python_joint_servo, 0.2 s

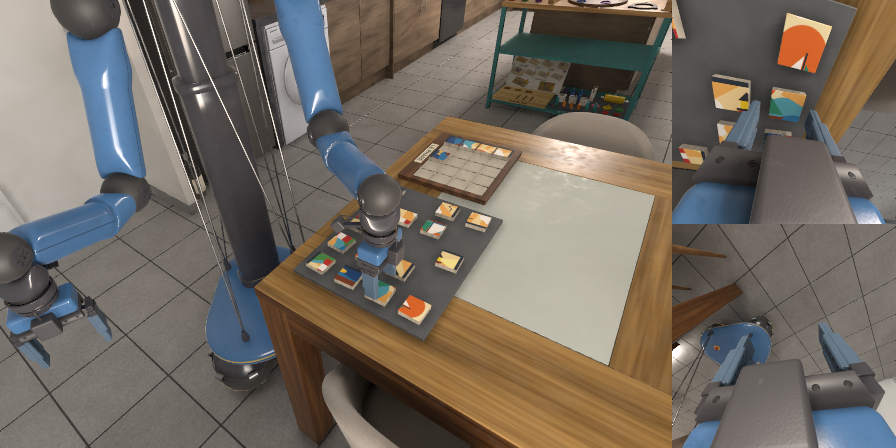R joints 33 16 99 0 -115 -33, 446 -458 854, 0 0 -100, 0 -100 0, 94. L joints -11 27 74 0 -101 37, 587 113 811, 0 0 -100, 43 -90 0, 66. Torso joints 653. Base. Camera 1068 -208 1452, -69 33 -64, 49 87 -8
right.servo_j([0.584, 0.275, 1.729, -0.001, -2.005, -0.584])
right.gripper.move(0.094)
left.servo_j([-0.201, 0.475, 1.286, -0.003, -1.763, 0.646])
left.gripper.move(0.066)
torso.move(0.653)
base.move(0.000, 0.000, 0.000)

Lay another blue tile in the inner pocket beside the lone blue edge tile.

left.servo_j([-0.204, 0.483, 1.263, 0.001, -1.742, 0.651])
